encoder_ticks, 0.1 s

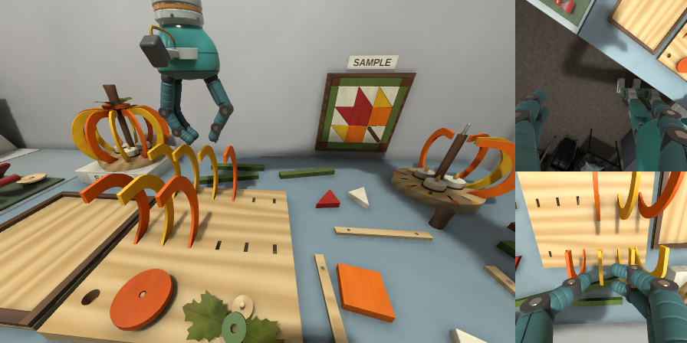R joints 106 43 -88 88 99 -80 5, 505 -77 148, 4 -3 -100, 50 87 -1, 23, tips 0 -21 145, 12 20 146, -12 20 146. L joints 107 110 -71 124 -61 101 -49, 299 370 316, 0 0 -100, 0 -100 0, 126, tips 0 75 145, 12 -74 147, -12 -74 147. Torso joints 476. Base. Head -25 29. Camera 191 -39 236, 79 -37 -48, -43 -90 0
3248,2542,1043,3048,3177,1141,2102,23,0,-21,145,12,20,146,-12,20,146,3264,3300,1245,3457,1353,3199,1490,126,0,75,145,12,-74,147,-12,-74,147,476,0,0,2048,1761,2373

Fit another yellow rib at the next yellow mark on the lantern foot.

3248,2543,1043,3050,3176,1143,2103,23,0,-21,145,12,19,146,-12,19,146,3264,3300,1244,3456,1353,3199,1490,126,0,75,145,12,-74,147,-12,-74,147,476,0,0,2048,1760,2373
